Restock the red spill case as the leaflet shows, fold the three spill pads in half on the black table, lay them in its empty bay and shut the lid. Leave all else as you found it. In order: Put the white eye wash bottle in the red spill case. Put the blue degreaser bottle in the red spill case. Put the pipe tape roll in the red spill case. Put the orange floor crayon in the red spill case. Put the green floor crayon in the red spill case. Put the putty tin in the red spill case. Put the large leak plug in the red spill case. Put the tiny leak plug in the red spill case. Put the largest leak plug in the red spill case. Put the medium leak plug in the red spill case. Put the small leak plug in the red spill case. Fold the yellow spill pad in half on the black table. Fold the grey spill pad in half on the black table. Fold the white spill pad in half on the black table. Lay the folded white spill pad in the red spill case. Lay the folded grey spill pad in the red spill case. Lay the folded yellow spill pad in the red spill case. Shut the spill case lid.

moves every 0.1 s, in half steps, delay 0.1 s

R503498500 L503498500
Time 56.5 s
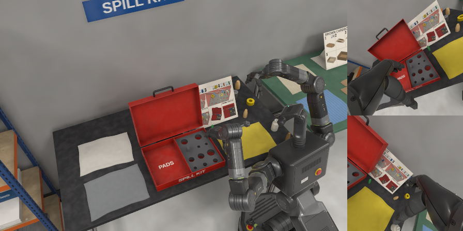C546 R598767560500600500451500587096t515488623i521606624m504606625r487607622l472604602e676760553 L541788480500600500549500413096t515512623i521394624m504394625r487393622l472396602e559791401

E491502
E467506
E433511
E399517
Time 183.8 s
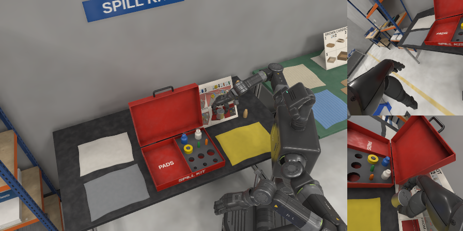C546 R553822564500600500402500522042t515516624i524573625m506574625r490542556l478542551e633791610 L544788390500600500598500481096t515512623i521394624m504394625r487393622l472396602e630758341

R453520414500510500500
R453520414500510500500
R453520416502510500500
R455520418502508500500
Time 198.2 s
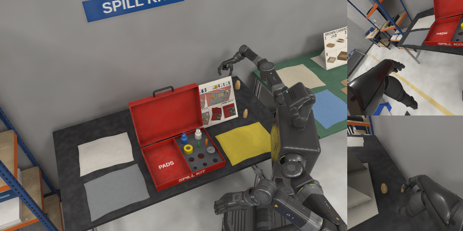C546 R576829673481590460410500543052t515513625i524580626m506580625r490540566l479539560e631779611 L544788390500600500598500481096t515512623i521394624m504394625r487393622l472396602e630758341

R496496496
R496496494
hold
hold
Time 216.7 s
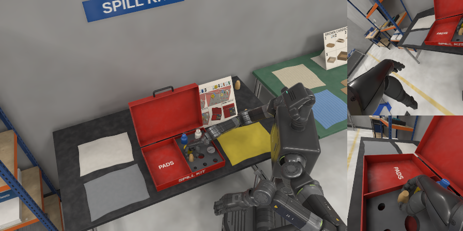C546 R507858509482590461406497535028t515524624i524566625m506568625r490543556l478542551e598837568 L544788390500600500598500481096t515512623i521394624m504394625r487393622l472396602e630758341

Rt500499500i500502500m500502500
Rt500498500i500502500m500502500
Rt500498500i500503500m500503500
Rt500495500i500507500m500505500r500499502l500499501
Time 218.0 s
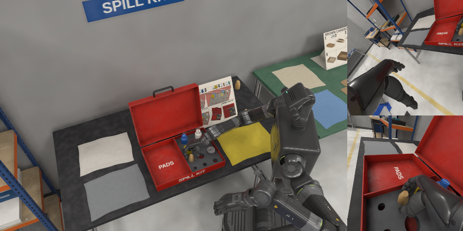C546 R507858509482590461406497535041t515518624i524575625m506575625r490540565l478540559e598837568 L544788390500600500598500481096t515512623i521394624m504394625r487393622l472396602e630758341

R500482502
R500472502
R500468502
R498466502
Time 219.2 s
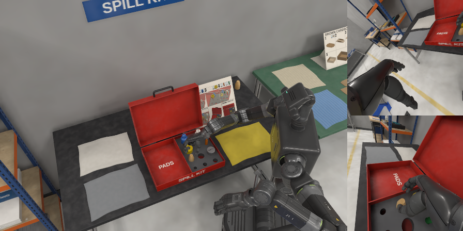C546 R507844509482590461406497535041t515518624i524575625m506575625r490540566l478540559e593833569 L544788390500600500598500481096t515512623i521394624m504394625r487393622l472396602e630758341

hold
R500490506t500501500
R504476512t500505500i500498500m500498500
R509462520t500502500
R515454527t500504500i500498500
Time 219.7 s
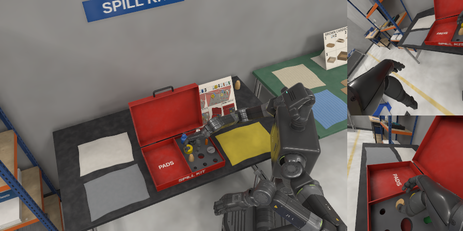C546 R508840511482590461406497535037t515521624i524573625m506573625r490540566l478540559e593832570 L544788390500600500598500481096t515512623i521394624m504394625r487393622l472396602e630758341

R526452543502498498500t500509498i499495499m500496499r500500498l501500498
R536456557t499500500i500499500m500499500r500500501l501499500e520472551
R546466568504496496500t500498500r500500501
R551474574504494498500m500502501
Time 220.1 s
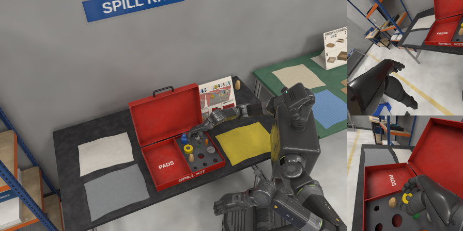C546 R515832522484591462406497533034t515523624i524571625m506571625r490540566l479539559e596827579 L544788390500600500598500481096t515512623i521394624m504394625r487393622l472396602e630758341

R555478576506494496500i500501500
R555480578506494496500
R555478578504494496500
R555480578504494496500
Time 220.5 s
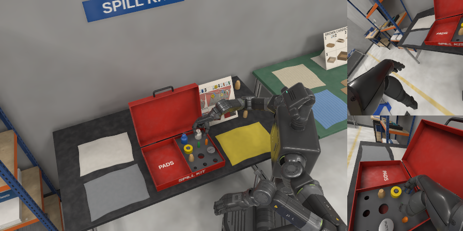C546 R524829535487593464405498530036t515522624i524572625m506573625r490540566l479539559e608822590 L544788390500600500598500481096t515512623i521394624m504394625r487393622l472396602e630758341

R555478578504494496500
R553480578504494496500
R553480578504494496500
R553482576504494496500
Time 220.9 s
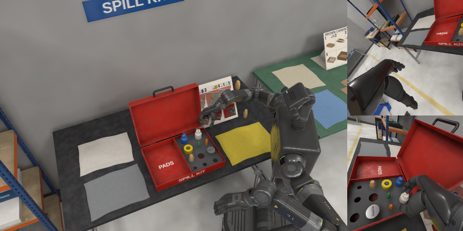C546 R536824551490594467403499526036t515522624i524572625m506573625r490540566l479539559e623813601 L544788390500600500598500481096t515512623i521394624m504394625r487393622l472396602e630758341

R555480576506496498500
R553480576506496498500
R548482566504496498500
R542486555502496496500e573424515
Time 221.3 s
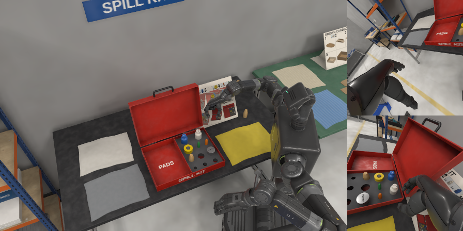C546 R546821565492595470403499523036t515522624i524572625m506573625r490540566l479539559e640797609 L544788390500600500598500481096t515512623i521394624m504394625r487393622l472396602e630758341

R540488547502496498500e560480498
R548488550504498498500e555552478
R560488558504502498500
R570488564
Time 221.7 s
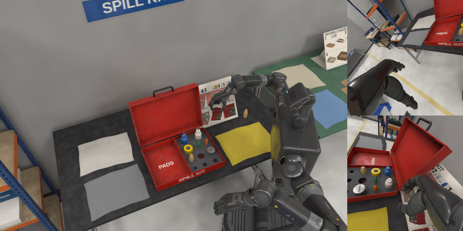C546 R556818575493596471403499522036t515522624i524572625m506573625r490540566l479539559e651801606 L544788390500600500598500481096t515512623i521394624m504394625r487393622l472396602e630758341

R574488563504502498500
R574490563506502498500
R574490561
R572490561504502496500
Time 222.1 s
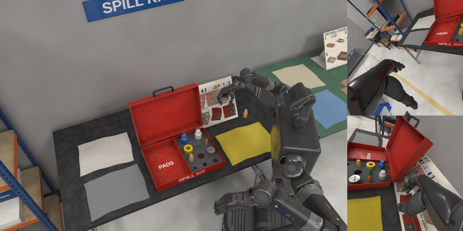C546 R569817586492596474403499524036t515522624i524572625m506573625r490540566l479539559e660814597 L544788390500600500598500481096t515512623i521394624m504394625r487393622l472396602e630758341

R572488561504500496500
R570488562504500496500
R572490561504500496500
R572490561504502498500
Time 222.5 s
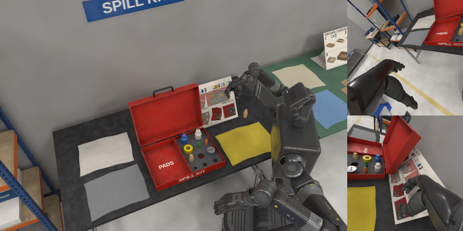C546 R583814598494597476403500524036t515522624i524572625m506573625r490540566l479539559e666819592 L544788390500600500598500481096t515512623i521394624m504394625r487393622l472396602e630758341

R572490561504502498500
R570490562504502498500e536490487
R568490564504502496500e540480491
R560492566504504498500e536480493
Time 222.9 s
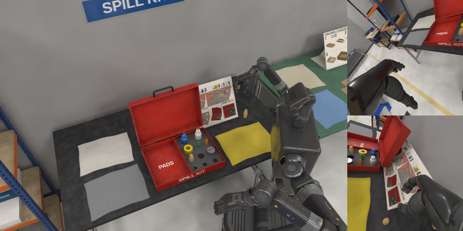C546 R596812610494598479403500525036t515522624i524572625m506573625r490540566l479539559e672818589 L544788390500600500598500481096t515512623i521394624m504394625r487393622l472396602e630758341

R551496574504506500500e522486495
R537506583502510502500e514490500
R523510587504514504500
R517514591504516506500
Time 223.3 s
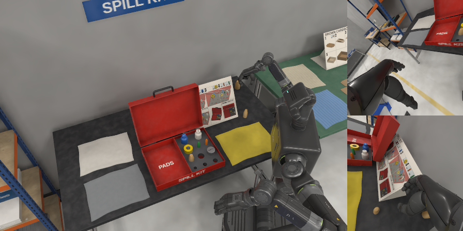C546 R605813627491598481405497532036t515522624i524572625m506573625r490540566l479539559e674816589 L544788390500600500598500481096t515512623i521394624m504394625r487393622l472396602e630758341

R515512592504518506500
R515514594502518506500
R515514592504518506500
R509516588504516506500
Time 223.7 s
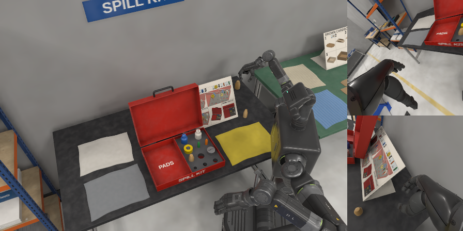C546 R607816645484597484410492543036t515522624i524572625m506573625r490540566l479539559e672814592 L544788390500600500598500481096t515512623i521394624m504394625r487393622l472396602e630758341

R499516584504516506500
R477520577504516506500
R456524570506516506500
R440528562506516506500
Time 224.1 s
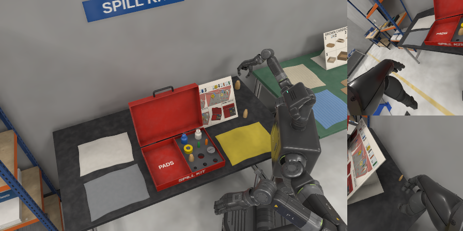C546 R604820659480597487414488550036t515522624i524572625m506573625r490540566l479539559e668812595 L544788390500600500598500481096t515512623i521394624m504394625r487393622l472396602e630758341

R432528556506516506500e475488519
R428528555506516506500
R426530555506516508500
R426530553506516508500
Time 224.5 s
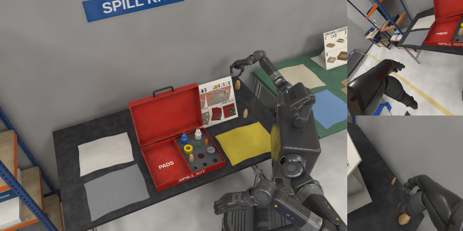C546 R591825670475597493420484558036t515522624i524572625m506573625r490540566l479539559e662809600 L544788390500600500598500481096t515512623i521394624m504394625r487393622l472396602e630759341

R422530549506516508500
R417532539
R413532529502506504500
R411532517502504502500
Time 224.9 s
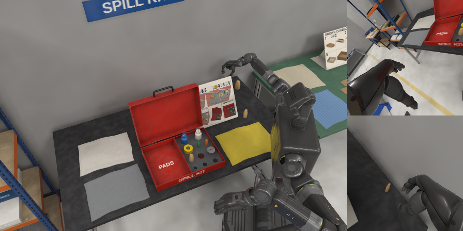C546 R575833678471596496425480563036t515522624i524572625m506573625r490540566l479539559e653805604 L544788390500600500598500481096t515512623i521394624m504394625r487393622l472396602e630759341

R408532511
R416530507
R428524505
R444518502
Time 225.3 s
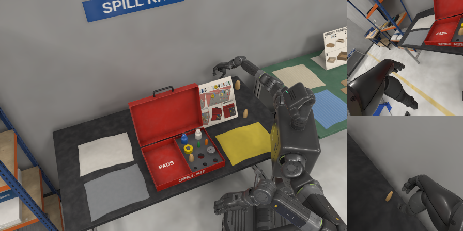C546 R562838680471596497426480564036t515522624i524572625m506573625r490540566l479539559e641804606 L544788390500600500598500481096t515512623i521394624m504394625r487393622l472396602e630759341

R458512501
R476504501
hold
R496498498
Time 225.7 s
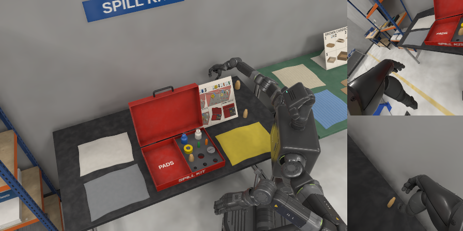C546 R557840680471596497426479564036t515522624i524572625m506573625r490540566l479539559e636804606 L544788390500600500598500481096t515512623i521394624m504394625r487393622l472396602e630759341

hold
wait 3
R496498496
hold
R496498496
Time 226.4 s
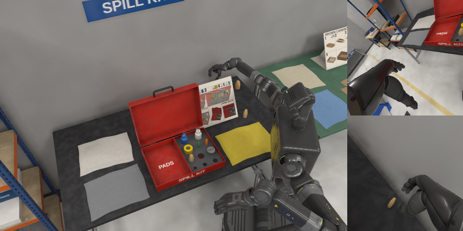C546 R556840680471596498426479564036t515522624i524572625m506573625r490540566l479539559e637804606 L544788390500600500598500481096t515512623i521394624m504394625r487393622l472396602e630759341

hold
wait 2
R496504500
R494508498
R492518498
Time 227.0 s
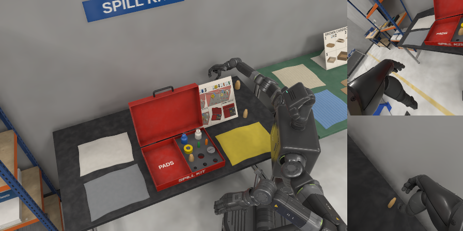C546 R556840680471596498426479564036t515522624i524572625m506573625r490540566l479539559e636805606 L544788390500600500598500481096t515512623i521394624m504394625r487393622l472396602e630759341

R490524498
R488532498
R486536498
R484538499
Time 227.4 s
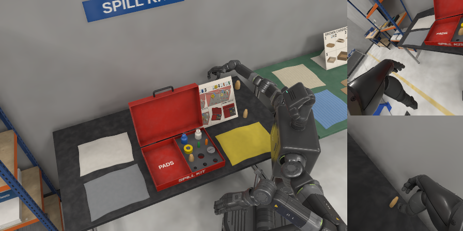C546 R554847680471596497426479564036t515522624i524572625m506573625r490540566l479539559e633807605 L544788390500600500598500481096t515512623i521394624m504394625r487393622l472396602e630759341

R484540499
R484540499
R486540500
R488536500
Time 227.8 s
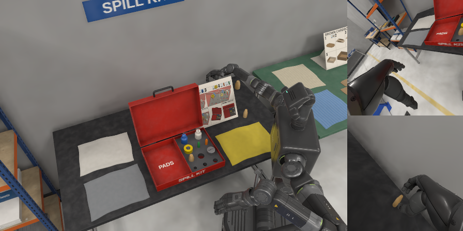C546 R551855680471596497426479564036t515522624i524572625m506573625r490540566l479539559e629810603 L544788390500600500598500481096t515512623i521394624m504394625r487393622l472396602e630759341

R490528498
R490520498
R492514498
R496508500
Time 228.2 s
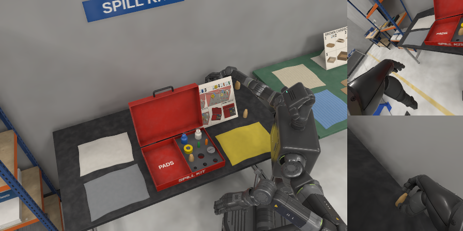C546 R550859679471596498426479564036t515522624i524572625m506573625r490540566l479539559e625811602 L544788390500600500598500481096t515512623i521394624m504394625r487393622l472396602e630759341

hold
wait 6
Rt500505500i500496500m500495500
hold
Ri500496500m500495500
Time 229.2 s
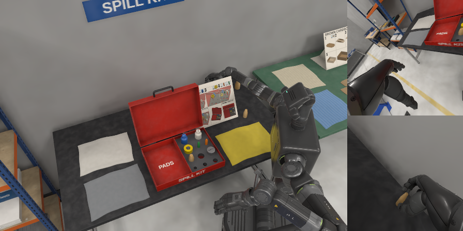C546 R550859680471596498426479564032t515524624i524570625m506570625r490540566l479539559e625811602 L544788390500600500598500481096t515512623i521394624m504394625r487393622l472396602e630759341

Rt500504500i500496500m500495500
Rt500503500i500496500m500495500
Rt500503500i500496500m500495500
Rt500504500i500495500m500495500
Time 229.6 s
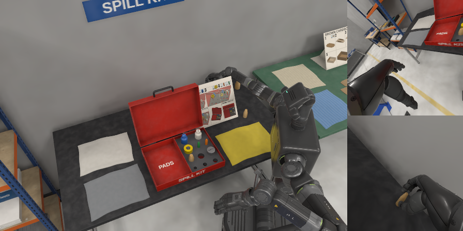C546 R550859680471596498426479564022t515528624i524565625m506564625r490540566l479539559e625811602 L544788390500600500598500481096t515512623i521394624m504394625r487393622l472396602e630759341

Ri500496500m500495500
Rt500504500i500495500m500495500
Rt500504500i500495500m500495500
Rt499499500i500495500m500499499
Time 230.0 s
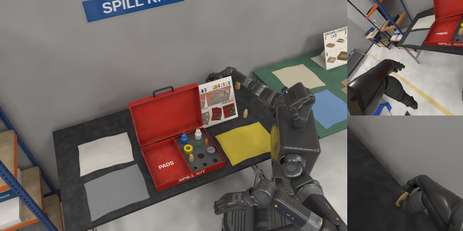C546 R550859680471596498426479564013t516531624i524560625m506559626r490540566l479539559e625811602 L544788390500600500598500481096t515512623i521394624m504394625r487393622l472396602e630759341

Rt500502499i500500499m500498499
Rt500507498i499499499m500497498r500500498l500501499
Rt501510497m500496498r500500497l500500497
hold
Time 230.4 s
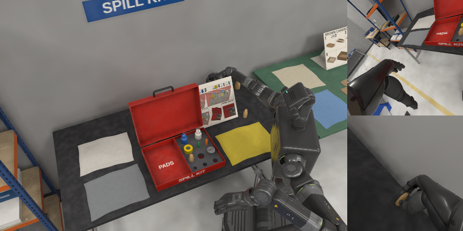C546 R550859680471596498426479564011t516532624i523559625m506558625r490540565l479539558e625811602 L544788390500600500598500481096t515512623i521394624m504394625r487393622l472396602e630759341

Rt500507498i500497499r500500497l501500497
Rr500500497
Rm500495498l501501498
Rr500500497l500500498
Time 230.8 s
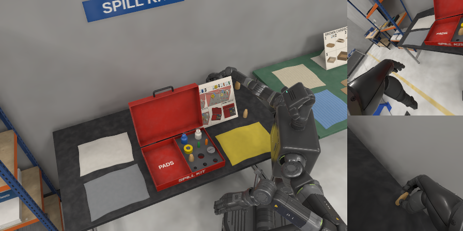C546 R550859680471596498426479564010t516533624i524558625m506558625r491540561l479539555e625811602 L544788390500600500598500481096t515512623i521394624m504394625r487393622l472396602e630759341

hold
Rr500500497l500500498
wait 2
Rr499501499l500501499
hold
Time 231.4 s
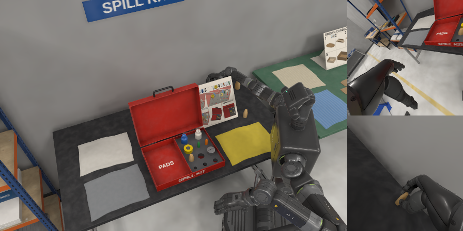C546 R550859680471596498426479564010t516533624i524558625m506558625r490541558l479540552e625811602 L544788390500600500598500481096t515512623i521394624m504394625r487393622l472396602e630759341

hold
Rr500501499l500501499
hold
Re490504496
R500496500r500502499
R500486498
R504472500
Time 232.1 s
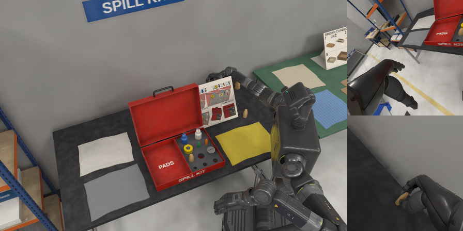C546 R550859680471596497426479564010t516533624i524558625m506558625r490543556l478541551e624811602 L544788390500600500598500481096t515512623i521394624m504394625r487393622l472396602e630758341

R506454500
R510438502e522490509
R516426499
R528420497
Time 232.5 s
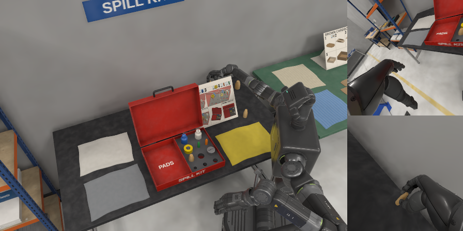C546 R552850680471596498426479564010t516533624i524558625m506558625r490543556l478541551e629810603 L544788390500600500598500481096t515512623i521394624m504394625r487393622l472396602e630758341

R546428494
R564440490
R576450487t500508498
R582456485t500509497i499497499
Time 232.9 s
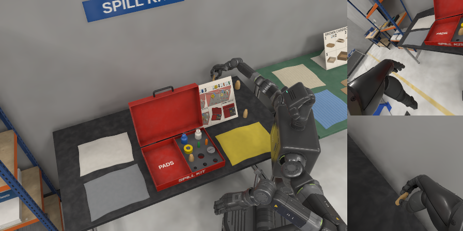C546 R562837679471596498426479564010t516533624i524558625m506558625r490543556l478541551e642807605 L544788390500600500598500481096t515512623i521394624m504394625r487393622l472396602e630758341

R586458485t500510497i499496499m499494498
R585462481498498498500
R583464475498494496500
R579466465496490496500
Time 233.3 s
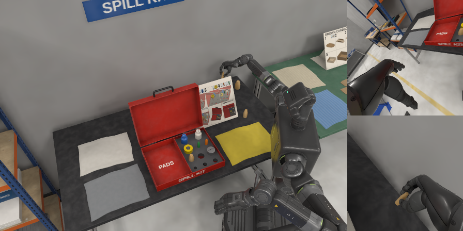C546 R578829676471596498426479564010t516533624i523558625m506558625r490543556l478541551e654809602 L544788390500600500598500481096t515512623i521394624m504394625r487393622l472396602e630758341

R576468455496488494500
R574470445494486492500
R572472443494484492500
R570474441494482492500
